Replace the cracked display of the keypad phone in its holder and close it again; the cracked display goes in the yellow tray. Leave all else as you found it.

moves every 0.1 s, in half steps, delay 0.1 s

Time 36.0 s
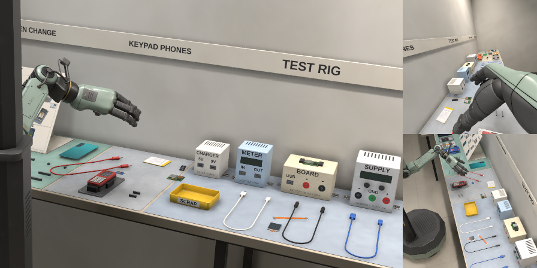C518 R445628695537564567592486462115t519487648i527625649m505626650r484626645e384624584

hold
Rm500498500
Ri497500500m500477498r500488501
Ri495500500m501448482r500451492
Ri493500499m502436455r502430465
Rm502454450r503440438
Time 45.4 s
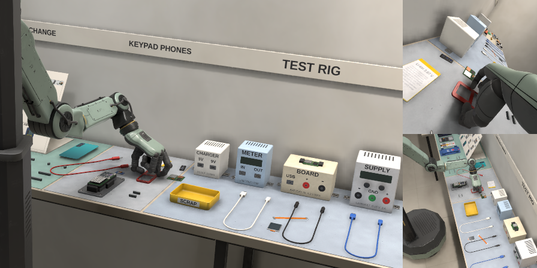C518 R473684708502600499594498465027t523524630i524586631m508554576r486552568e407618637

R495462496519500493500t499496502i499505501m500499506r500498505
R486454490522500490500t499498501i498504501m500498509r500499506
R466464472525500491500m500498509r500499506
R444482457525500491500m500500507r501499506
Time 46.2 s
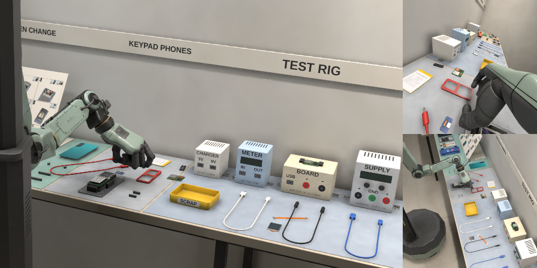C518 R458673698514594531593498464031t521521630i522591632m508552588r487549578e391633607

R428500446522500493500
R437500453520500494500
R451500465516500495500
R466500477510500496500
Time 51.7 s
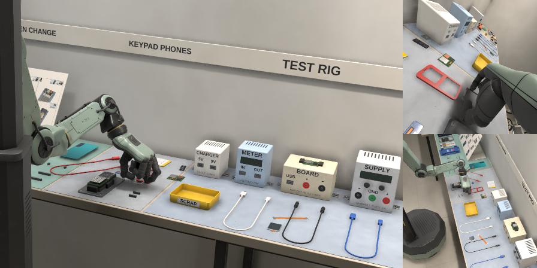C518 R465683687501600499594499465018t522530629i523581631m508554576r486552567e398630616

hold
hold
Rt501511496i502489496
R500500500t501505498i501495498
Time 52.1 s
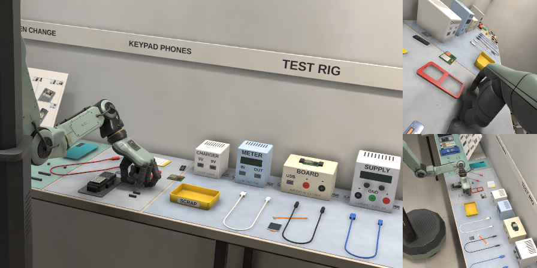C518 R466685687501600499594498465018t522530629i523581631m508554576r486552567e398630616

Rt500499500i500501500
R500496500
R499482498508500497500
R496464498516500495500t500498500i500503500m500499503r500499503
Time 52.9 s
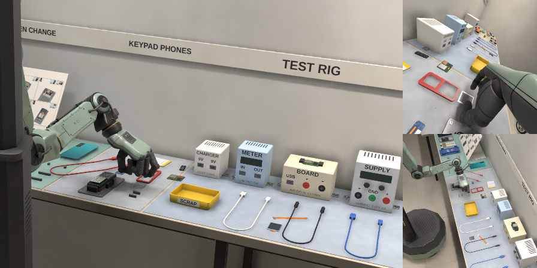C518 R463675687508598516593499464021t522528629i523584631m508553582r486551573e394632607

R411500509498500501500m500499505r501498505
R422508512478500510500m500500503
R442516513470500512500m500500502
R462520510471500511500r500500501
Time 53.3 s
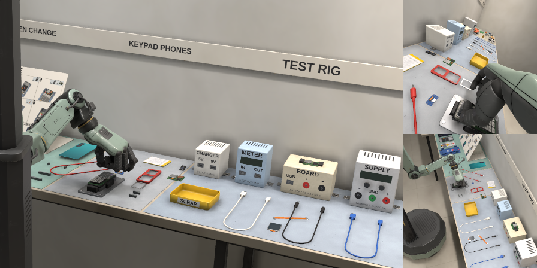C518 R445674688509598517593498464021t522528629i523584631m508552589r487549579e389633604

R480520506478500510500
R492518503485500507500
R497510499493500504500
hold
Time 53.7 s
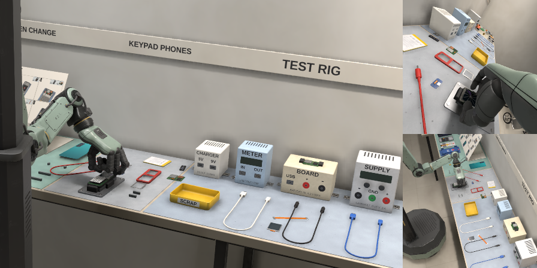C518 R440678689502600500593498464021t522528629i523584631m508552590r487549580e390631612

R500500500
hold
Rt500502500i500498500
R500502500t500505500i500495500
R501504502i500495500
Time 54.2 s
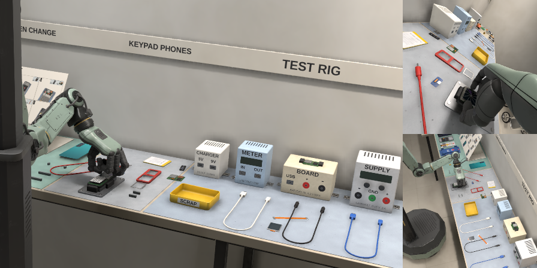C518 R440679689502600500593498464020t522529629i523583631m508552590r487549580e390631613

Ri500499500
Rt500499499i500498499
Rt500502498i500496498m500500498r500500498
R500502500i501496498m500500496r500500496
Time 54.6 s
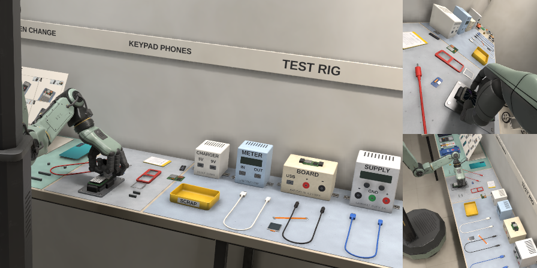C518 R440679689502600500593498464017t522531629i523582630m508552590r487549580e390631613

hold
R500496500t500503499i500496499m500500496r500500496
R500494500t500504499m500500496r500500497
R500488500t501505499i501495499m500500496r500500497
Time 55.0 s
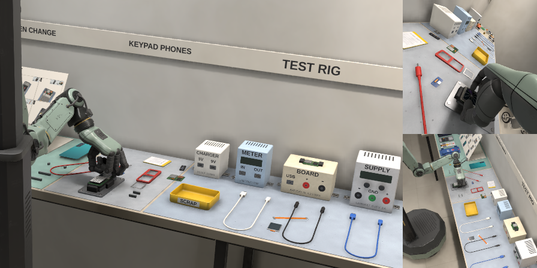C518 R440679689502600500593498464016t522531629i523580630m508552585r487549575e390631613

R502474499506498498500t501506498i501494498m500500496r500501497
R507462496513498494500m500500496r500501497
R522460486521496489500t500506498i501494498m500500496r500501497
R539466480526492486500
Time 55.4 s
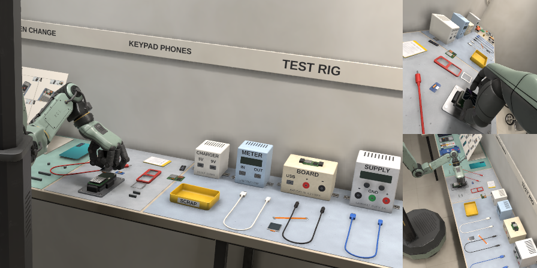C518 R441672689505600506594498465016t523531629i523580630m508552579r487550571e390632611

R556478476527488483500m500501498r500501498
R565486475528486480500
R568488473526486478500m500501498r499501498
R570490469525486479500
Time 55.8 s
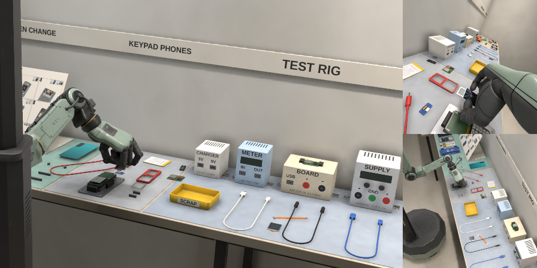C518 R454667685515595527596492473016t522531629i523580630m508553577r487551569e387635596

R577492468521484482500
R586496467517482486500
R591500468508480490500
R595504467498480494500
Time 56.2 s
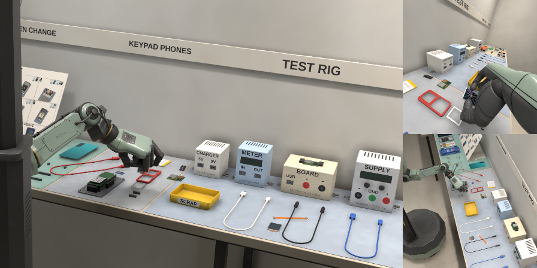C518 R472666678520588542598485485016t522531629i523580630m508554575r486551567e383635584

R597510469488480500500
R596514472478482507500
R589516476472482508500
R579516478470484509500
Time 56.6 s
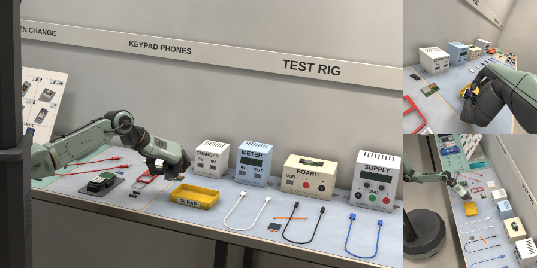C518 R492668672512593535599487501016t522531629i523580630m508554575r486551567e389635590

R568516480471486511500
R562514482473488510500
R548510486478490507500
R532506491484494505500
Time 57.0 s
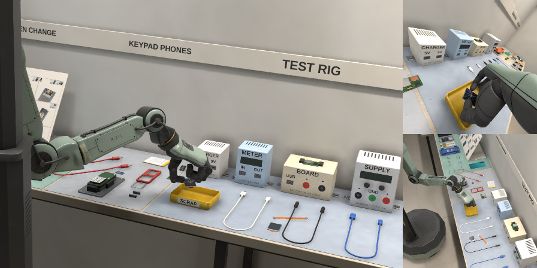C518 R506672667502599516599496514016t522531629i523580630m508554575r486551567e404632600

R518502495492496503500
R506500498
hold
hold
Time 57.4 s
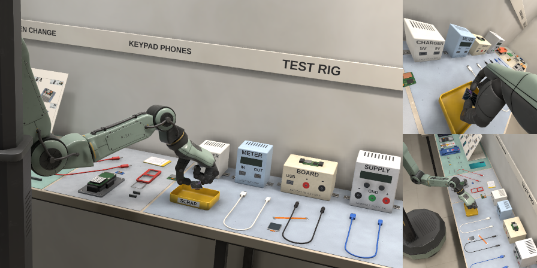C518 R509673665499599511599499517016t522531629i523580630m508554575r486551567e410630603

R500508500492500498500
R501520502486500497500
R502536503486500497500
R501550502489498498500
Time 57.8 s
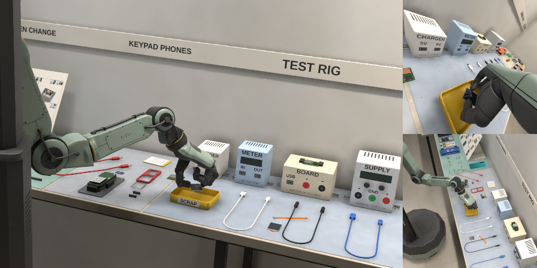C518 R510676665501600504599499517016t522531629i523580630m508554575r486551567e410630604

R500546500
R499532498497500499500
R499516498
hold
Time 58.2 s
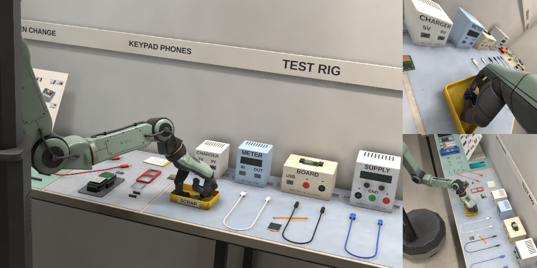C518 R510684665501600500598499518016t522531629i523580630m508554575r486551567e410630605

hold
Rt500505498i500495498
R500500500t500502500i500498500
R500498500t500499500i500501500
R500494500502500499500
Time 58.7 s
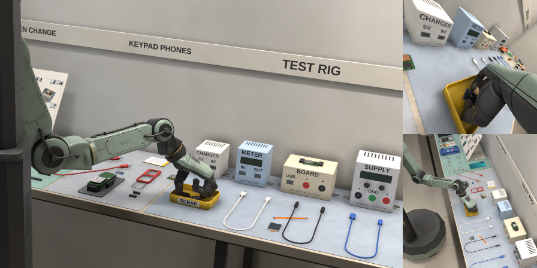C518 R510684665501600500598499518016t522531629i523580630m508554575r486551567e410630605

R500478500507500500500t500498500i500502500
R501458497514500503500t500497500i500503500m500499505r500499504
R505436492521502503500t500498500m500498508r500499506
R510426486526504500500m500498509r501499506
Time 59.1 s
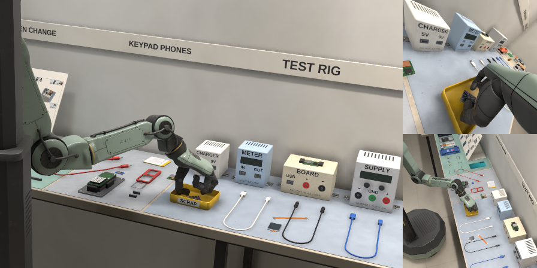C518 R510679665501600505598498518019t522529629i523582630m508553576r486551568e410630604

R526442474528508492500i499501500m500500508r501499507
R540468462526512486500m500501506r500499506
R546486454524516482500r500499505
R550490452522518479500
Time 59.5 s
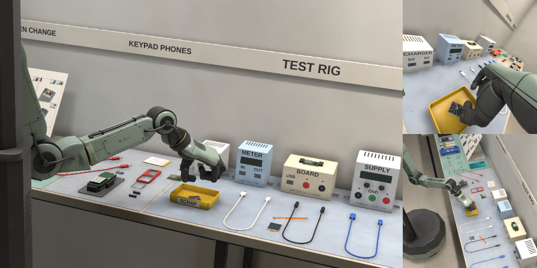C518 R515667661507597525599490511020t522529629i523584630m508552587r487549577e408632599

R551494450522518479500m500500501
R553496449523518480500
R563500443522520486500
R572506438522522490500
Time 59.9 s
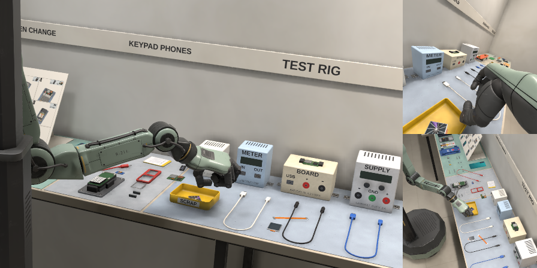C518 R528665650525589539597475495020t522529629i523584630m508552589r487549580e405633594

R575512435519522497500
R575516435516520506500
R577520434511516514500
R575524435508516521500
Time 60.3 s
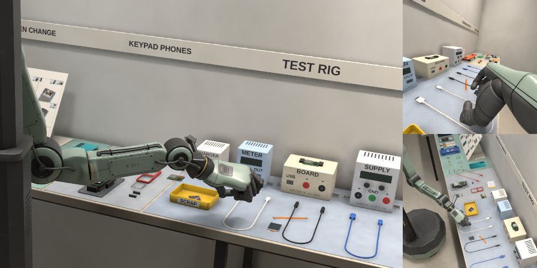C518 R544667637532582547594476476020t522528629i523584630m508552589r487549580e413631593

R569526441508514523500
R562524448505512523500
R546516461504508517500
R529510474502506511500
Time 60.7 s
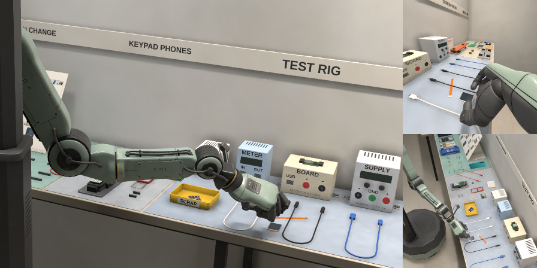C518 R559673624523583550594494466020t522528629i523584630m508552589r487549580e431624592

R513506487
hold
hold
hold
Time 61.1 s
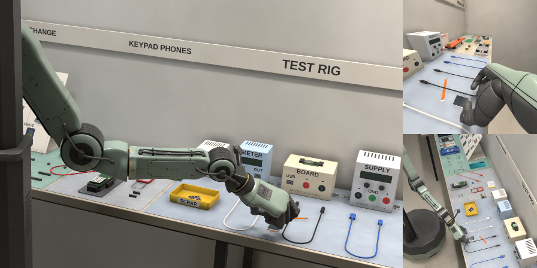C518 R563674620521584551593499464020t522528629i523584630m508552589r487549580e437621591

R498504501492500503500
R498508501484500505500
R498512504477500508500
R496514505470500512500
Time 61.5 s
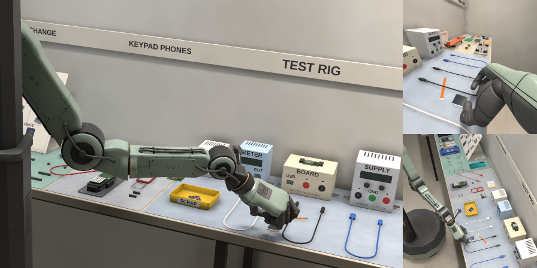C518 R563675620519587546593499464020t522528629i523584630m508552589r487549580e437620592

R497516502465500513500
R497520502465498513500
R498520504465498513500
R498518504467500512500
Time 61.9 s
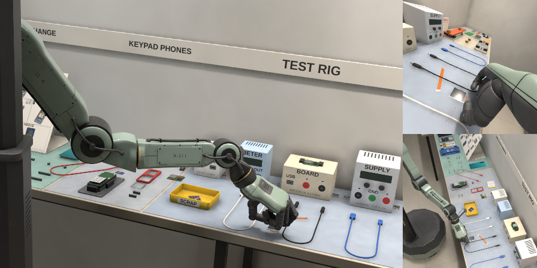C518 R562680620511597524594498465020t522528629i523584630m508552589r487549580e442617597

R498514504475500509500
R497510502481500507500
R497512499485500507500
R500512500490500504500
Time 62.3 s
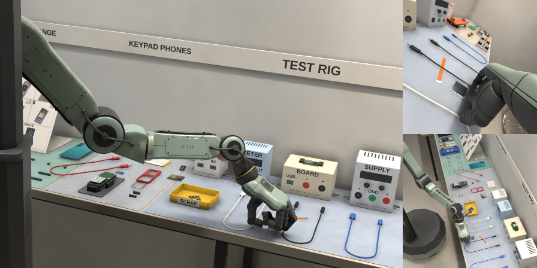C518 R561683620503600504594498465020t522528629i523584630m508552589r487549580e447612602

R503510501
R507504500
R513500499
R518500498
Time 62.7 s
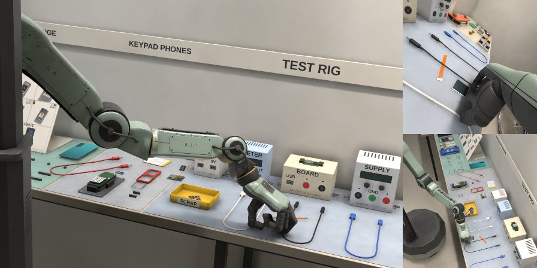C518 R562685620502600500594498465020t522528629i523584630m508552589r487549580e450609604

R515500505
R507500515
R503500524
R502500529
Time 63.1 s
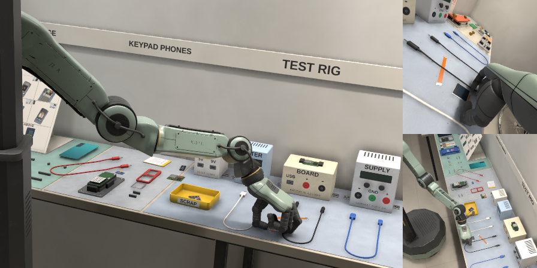C518 R565685621501600500594499465020t522528629i523584630m508552589r487549580e454605605

R504500528498500501500
R508498523
R506500517
R504500510
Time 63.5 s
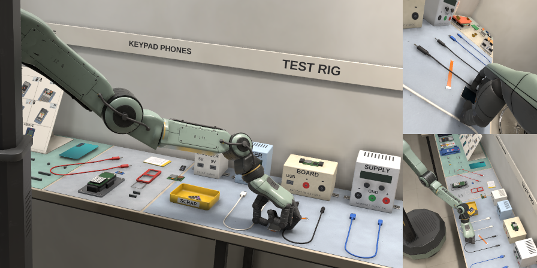C518 R566685627501600499594499465020t522528629i523584630m508552589r487549580e457600609

hold
hold
hold
Rt500504499i500497500
R500502500t500505499i501495500
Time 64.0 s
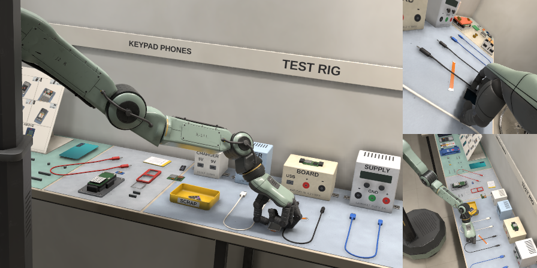C518 R566685628501600499594499465020t522528629i523584630m508552589r487549580e458599610

Rt500505500
Ri501495500
Rt500499500i500499500
Rt500501498i500497498m500500497r500500498
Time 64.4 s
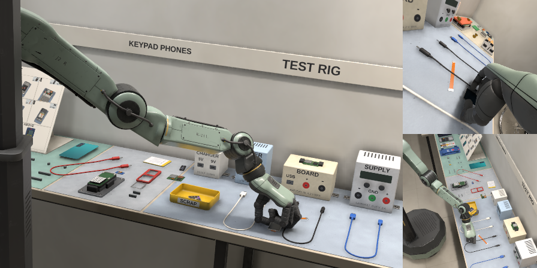C518 R566685628501600499594499465015t522532629i523581631m508552589r487549580e459599610

R497498499t501504498i501495498m500500496r500500496
R499492498502502499500
R502472499505502497500t500506498i501494498m500500496r500500496
R499454498508500497500m500500496r500500497
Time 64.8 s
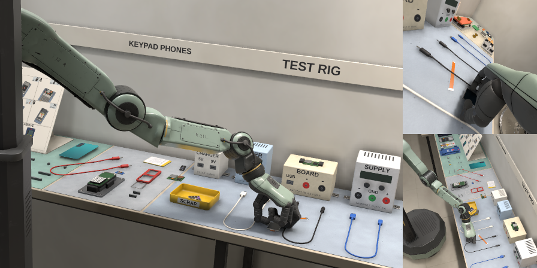C518 R566685628501600500594499465016t523531629i524580630m508552586r487549576e458600610

R491448501511500495500m500500496r500500497
R484448505512500492500t500506498m500500496r500501497
R481450507512500492500
R471460514513500491500m500500496r500501497
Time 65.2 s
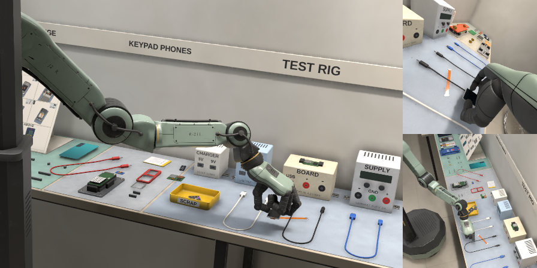C518 R565674628506600507593497464016t522531629i523580630m508552581r487549572e450609606

R452476521516500488500
R435486528516500485500m500501497r500501497
R422488533519500481500
R412486540521500477500
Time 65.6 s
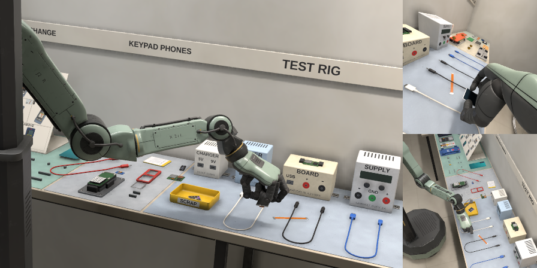C518 R555667633515597518593492464016t522531629i523580630m508553577r487550569e435620603

R404488543521500477500r500501499
R402490544522500479500
R401492546523500480500
R401492546520500483500
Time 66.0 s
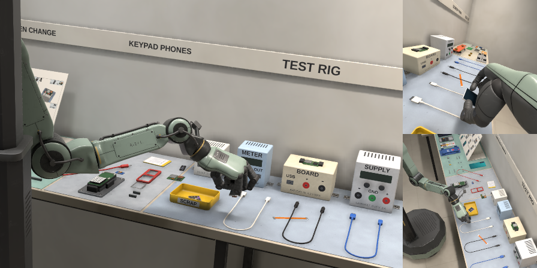C518 R536664642531589532591483461016t522531629i523580630m508553576r487551567e411631598

R401494546517500486500
R403496548515498490500
R403498548511498495500
R403500548509498499500
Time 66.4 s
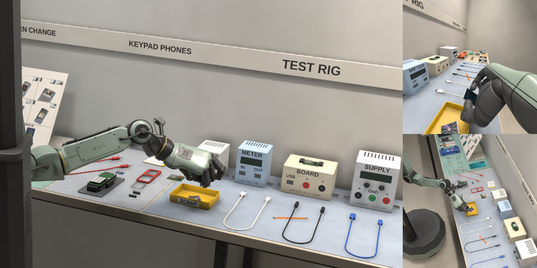C518 R515662653540581543588478459016t522531629i523580630m508553576r487551567e392635591

R404502550505496504500
R404506550499496510500
R405508549494496513500
R406512550490498514500
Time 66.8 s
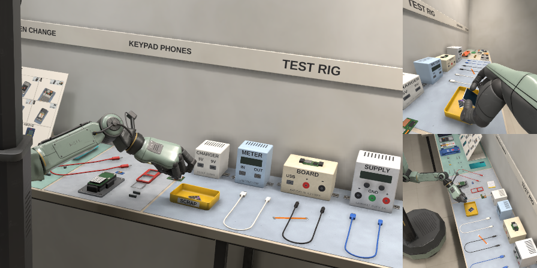C518 R493662663538580546589481459016t522531629i523580630m508553576r487551567e383635585

R406514553485498517500
R406514553481498519500
R407516552477498520500
R407520552474498522500
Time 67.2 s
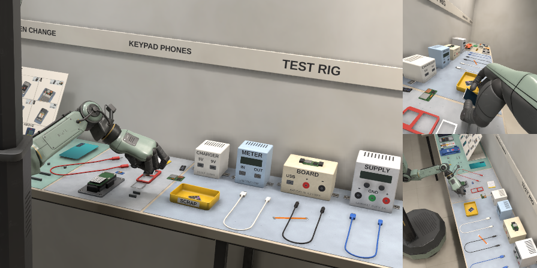C518 R473664673529588537591487461016t522531629i523580630m508553576r487551567e384635587

R409520554470498524500
R407520555470498524500
R414524551472498523500
R427530542474500522500
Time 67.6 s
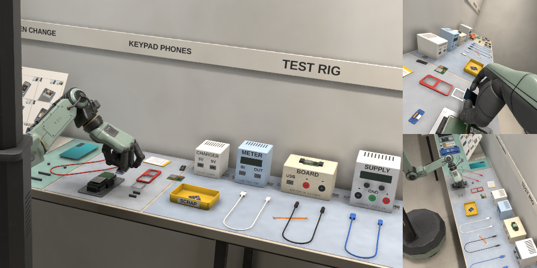C518 R452669683514597519593493464016t522531629i523580630m508553576r487551567e388634600

R448532531476500518500
R475534516481498512500
R493526507488498508500
R498512501
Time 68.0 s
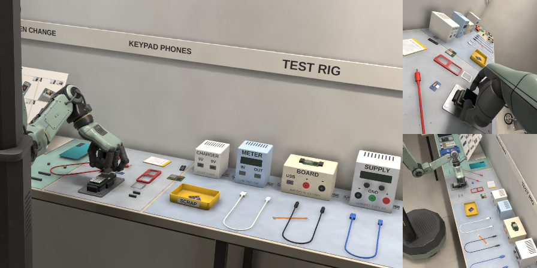C518 R440676689503600501594498465016t522531629i523580630m508553576r487551567e390632612

hold
hold
R501502502
R501506502
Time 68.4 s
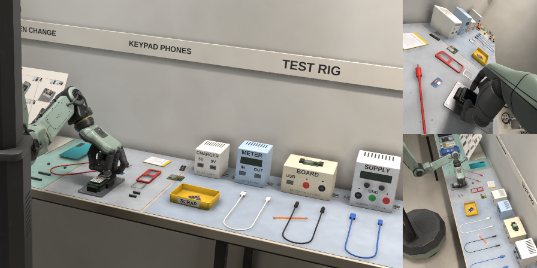C518 R440677689501600499594498465016t522531629i523580630m508553576r487551567e390631613

R500506500
R500506500
R501504502500502500500
R501504502
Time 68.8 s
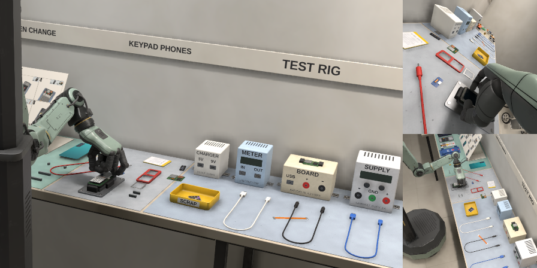C518 R440679689501600499594499465016t522531629i523580630m508553576r487551567e390631613

R500502500500498500500
R496502498500496500500
R497502499
R499502503500502500500
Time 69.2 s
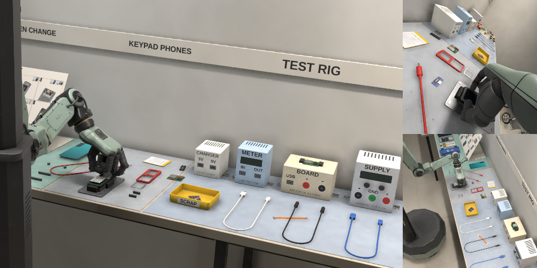C518 R439679689501600499594499466016t522532629i523580630m508553576r487551567e390631613

R501502502
R502502499
hold
hold
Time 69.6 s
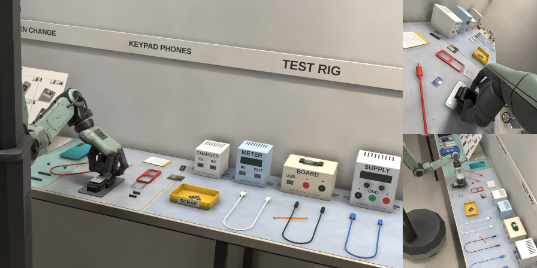C518 R440679689501600500594499465016t522532629i523580630m508553576r487551567e390631613

hold
R500500500t500503499i500497500
Rt499500500i500499500
R500498500t500499500i500501500
R500498500
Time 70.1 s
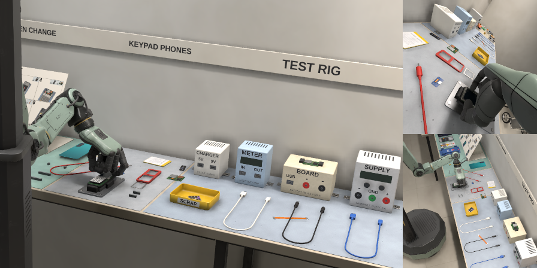C518 R440679689501600499594499465016t522531629i523580631m508553576r487551567e390631613

R500494500505500497500t500498500i500502500
R501488497513500494500t500496500i499505500m500499505r500498505
R504482495522500493500m500500507r500497507
R511482491527500490500m500500507r500498509
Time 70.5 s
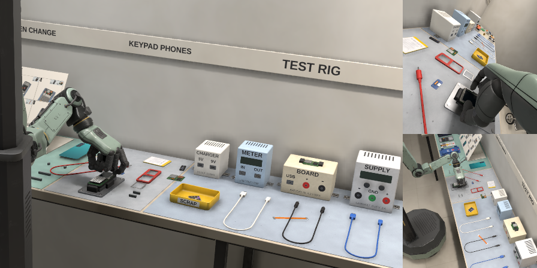C518 R440677689504600506594498465021t522528629i523584631m508553579r487550570e389632611

R530488483530500488500m500500507r500499507
R548494479530500488500m500500506r500500505
R562498475533500488500m500500505
R565502472533500488500m500500503
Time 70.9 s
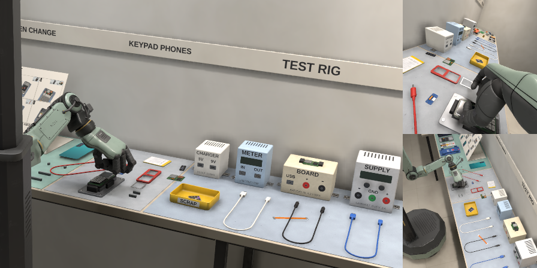C518 R448674687512595528593499465023t522527629i522586631m508553587r487548579e387634598

R561502473530500488500r500500501
R551502477526502488500
R539502482518502491500
R527502487513500494500
